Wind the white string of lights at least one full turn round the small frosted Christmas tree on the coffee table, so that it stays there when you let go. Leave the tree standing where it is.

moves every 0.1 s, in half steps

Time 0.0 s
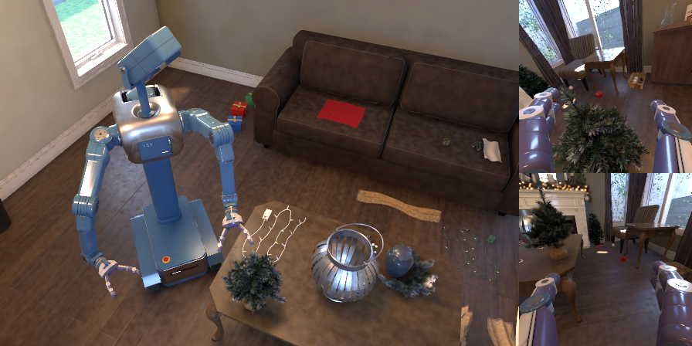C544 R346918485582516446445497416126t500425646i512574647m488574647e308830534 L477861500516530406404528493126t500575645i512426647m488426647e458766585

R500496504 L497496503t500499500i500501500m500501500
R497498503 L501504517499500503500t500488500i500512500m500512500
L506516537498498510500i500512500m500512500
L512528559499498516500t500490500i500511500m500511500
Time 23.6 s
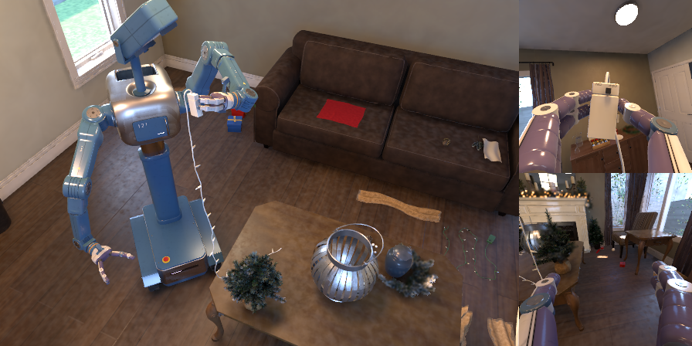C544 R346888485583516446446497416126t500425646i512574647m488574647e308800534 L451681516432461437428520566031t500523645i512475646m488473646e452694630

L557438575476506496500
L564436572474500492500
L569438567473496490500
L573438563475490489500
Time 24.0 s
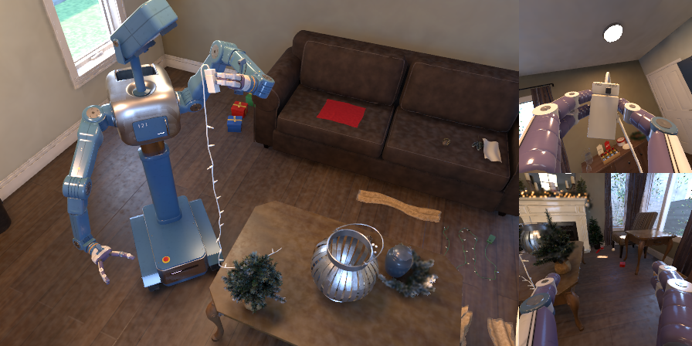C544 R346888485583516446446497416126t500425646i512574647m488574647e308800534 L466667531430455445429537560031t500523645i512475646m488473646e461697637

L575440558479482488500
L575444553481478487500
L577444552481474487500
L576450546484470490500
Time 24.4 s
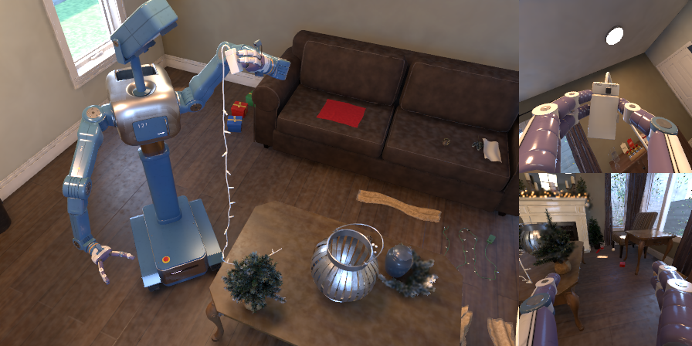C544 R346888485583516446446497416126t500425646i512574647m488574647e308800534 L483655541434454440425552542031t500523645i512475646m488473646e467701640

L577452543486468493500
L575458538489466496500
L575462534491464500500
L576466526493464503500
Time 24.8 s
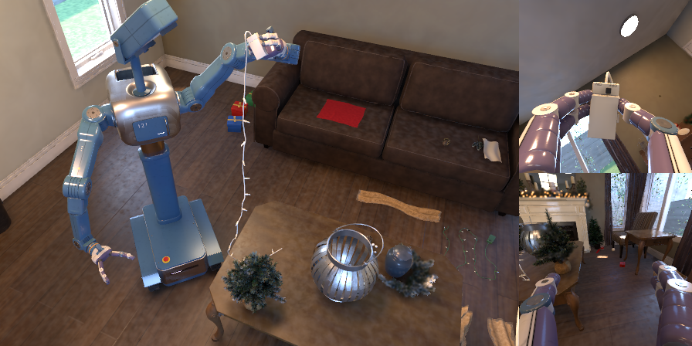C544 R346888485583516446446497416126t500425646i512574647m488574647e308800534 L501647547449451429420557518031t500523645i512475646m488473646e472704643

L572474517495466509500
L570480507498466514500
L564486499499466516500
L558488491501464517500
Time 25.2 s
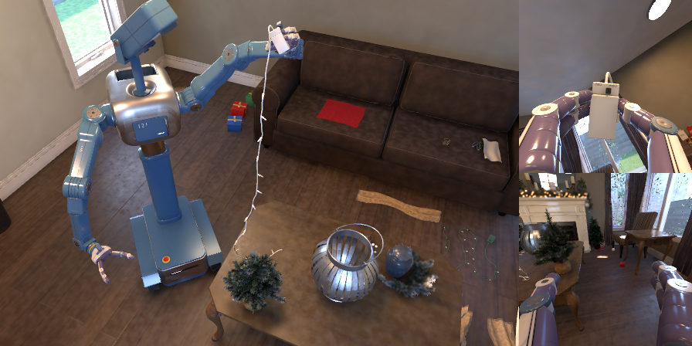C544 R346888485583516446446497416126t500425646i512574647m488574647e308800534 L518642546473447420413549497031t500523645i512475646m488473646e473705644

L552492485502466519500
L541494474504468518500
L531498463507468519500
L514504449507472521500
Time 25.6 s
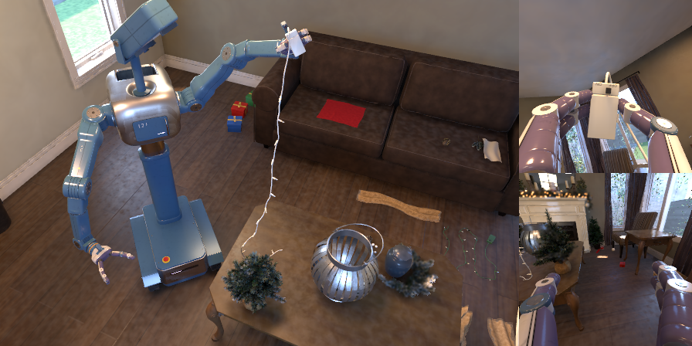C544 R346888485583516446446497416126t500425646i512574647m488574647e308800534 L528641538499448415410538478031t500523645i512475646m488473646e471704642

L496508438508476523500
L473516429510484522500
L453522427509492520500
L438530427509500520500
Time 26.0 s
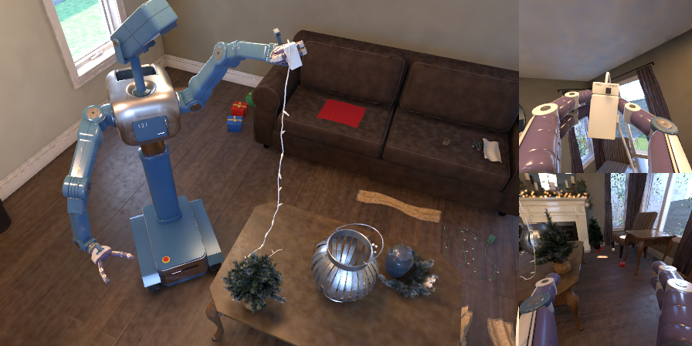C544 R346888485583516446445497416126t500425646i512574647m488574647e308800534 L523644522514455412408526472031t500523645i512475646m488473646e464699637

L427536433508508518500
L421542444508516516500
L416546451507522515500
L415550460508524512500
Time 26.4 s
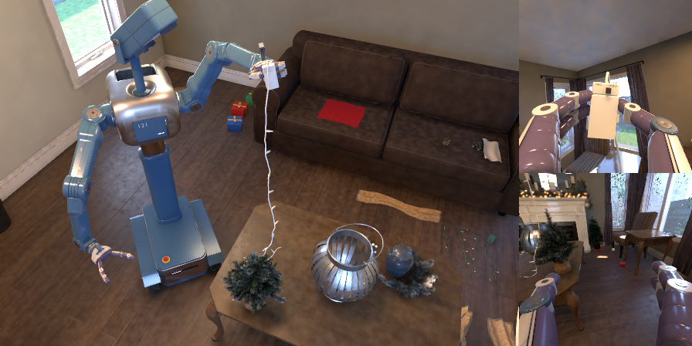C544 R346888485583516446445497416126t500425646i512574647m488574647e308800534 L506654508507461408402516486031t500523645i512475646m488473646e457695633

L422550470507524510500
L449532486
L481510502503504501500
hold
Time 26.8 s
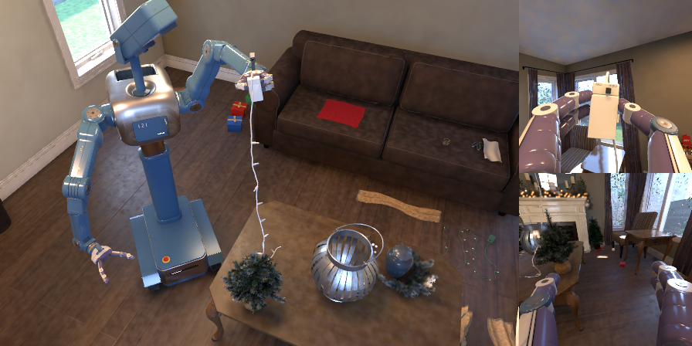C544 R345888485583516446446497416126t500425646i512574647m488574647e308800534 L497659503501465406401513495031t500523645i512475646m488473646e454694632

hold
L499498507
hold
hold
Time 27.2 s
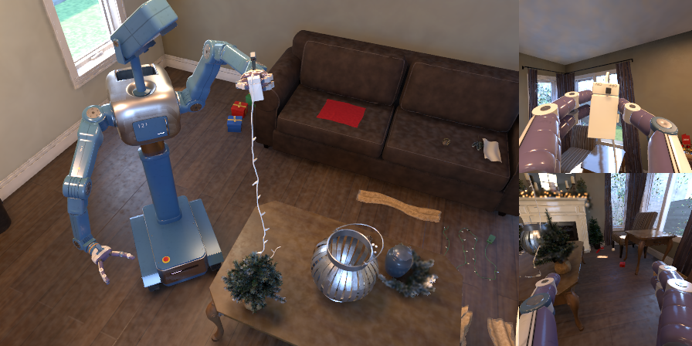C544 R346888485583516446446497416126t500425646i512574647m488574647e308800534 L497659504500465406401513495031t500523645i512475646m488473646e454694632

hold
hold
hold
hold
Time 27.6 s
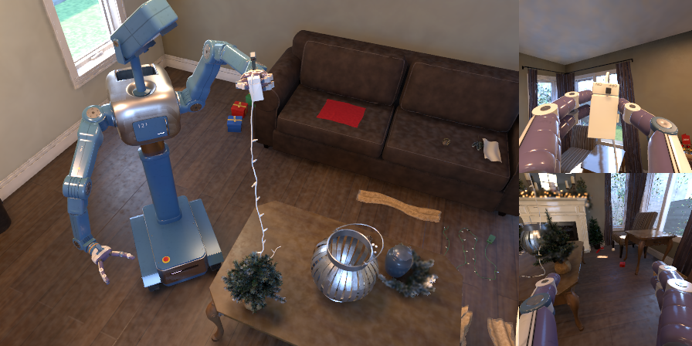C544 R346888485583516446446497416126t500425646i512574647m488574647e308800534 L497659504500465406401513495031t500523645i512475646m488473646e454694632

hold
hold
hold
hold
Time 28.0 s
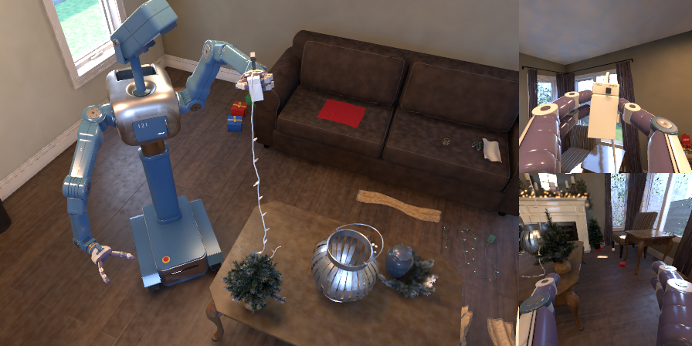C544 R346888485583516446446497416126t500425646i512574647m488574647e308800534 L497659504500465406401513495031t500523645i512475646m488473646e454694632

hold
hold
hold
hold
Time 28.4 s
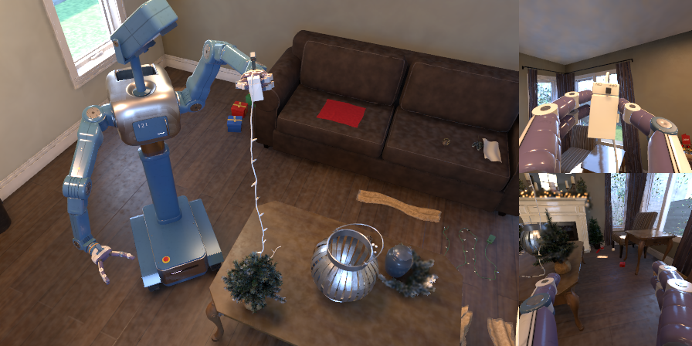C544 R346888485583516446446497416126t500425646i512574647m488574647e308800534 L497659504500465406401513495031t500523645i512475646m488473646e454694632

hold
hold
hold
hold
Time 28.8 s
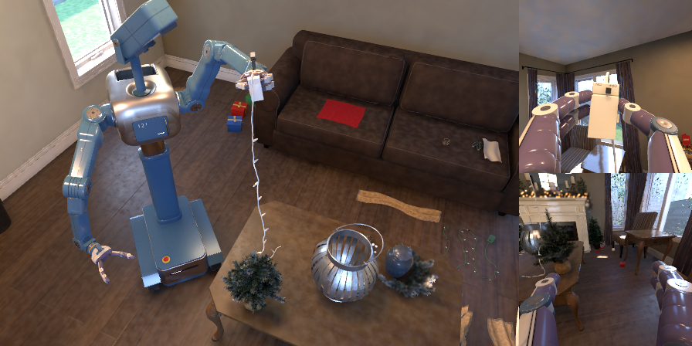C544 R346888485583516446446497416126t500425646i512574647m488574647e308800534 L497659504500465406401513495031t500523645i512475646m488473646e454694632

hold
hold
hold
hold
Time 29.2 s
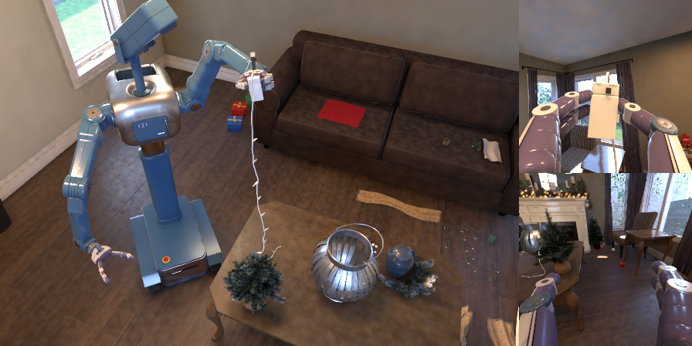C544 R346888485583516446446497416126t500425646i512574647m488574647e308800534 L497659504500465406401513495031t500523645i512475646m488473646e454694632

hold
L491504513496508500500
L485508520494516501500
L480510527491522500500
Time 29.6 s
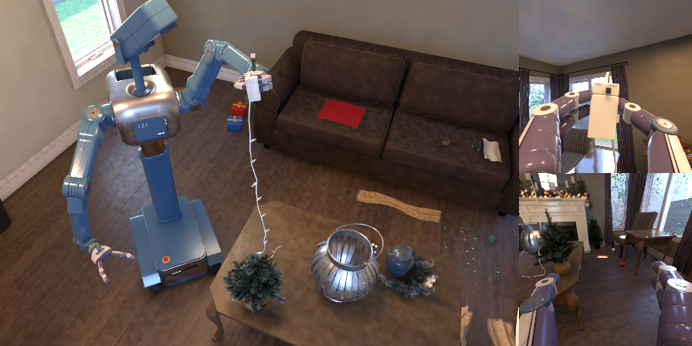C544 R345888485583516446446497416126t500425646i512574647m488574647e308800534 L495660505493462408401513503031t500523645i512475646m488473646e455694633

L474514530491528500500
L467518529491532500500
L460522527491534500500
L450526525495534498500
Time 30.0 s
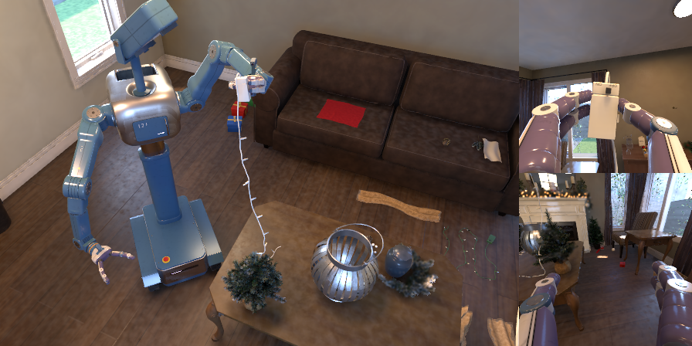C544 R346888485583516446446497416126t500425646i512574647m488574647e308800534 L487665511471456415404514525031t500523645i512475646m488473646e459696635

L442530522497534497500
L433534513499532498500
L427538499505528496500
L421542482508522494500
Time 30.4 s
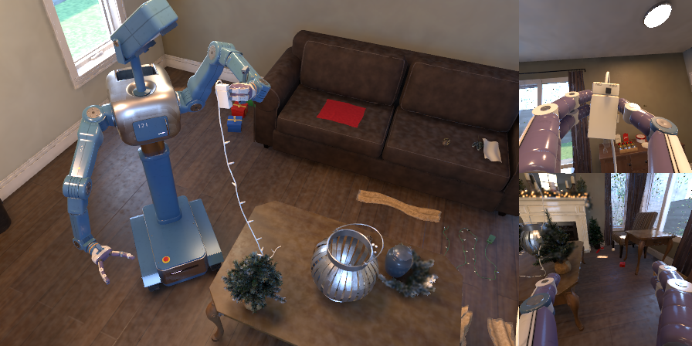C544 R346888485583516446446497416126t500425646i512574647m488574647e308800534 L472673511452458423412515546031t500523645i512475646m488473646e458696634

L422548466513516494500
L432550452515508493500
L444550440516500492500
L460552433519490493500
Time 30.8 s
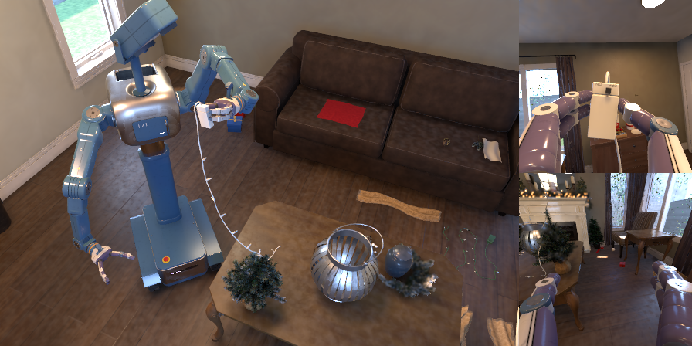C544 R345888485583516446445497416126t500425646i512574647m488574647e308800534 L458685499448470420415514551031t500523645i512475646m488473646e451695625

L474554426520484495500
L491552425518480496500
L507552424516476497500
L524554427515472500500
